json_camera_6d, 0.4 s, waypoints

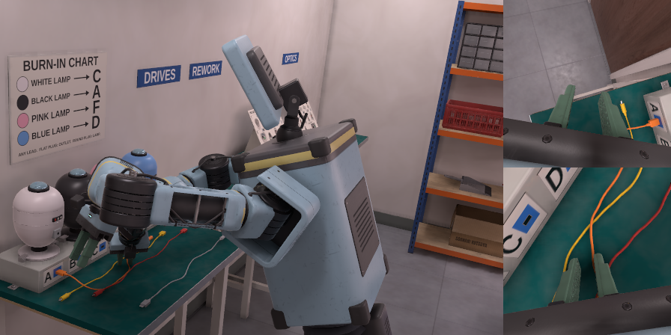R -389 286 1681, -28 67 69, 93 -1 38, 20. L -417 220 1320, -44 90 -3, -63 -28 73, 34. Base. Camera 807, 10 -95 -28
{"right": {"position": [-0.389, 0.286, 1.681], "rotation": [-0.259, -0.742, 0.619, 0.926, -0.008, 0.378], "gripper": 0.020}, "left": {"position": [-0.417, 0.220, 1.320], "rotation": [-0.643, -0.342, -0.685, -0.627, -0.279, 0.727], "gripper": 0.034}, "base": [0.000, 0.000, 0.000]}

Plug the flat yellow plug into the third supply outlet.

{"right": {"position": [-0.371, 0.244, 1.716], "rotation": [-0.160, -0.739, 0.654, 0.962, 0.031, 0.271], "gripper": 0.038}, "left": {"position": [-0.417, 0.220, 1.320], "rotation": [-0.643, -0.342, -0.685, -0.627, -0.279, 0.727], "gripper": 0.034}, "base": [0.000, 0.000, 0.000]}
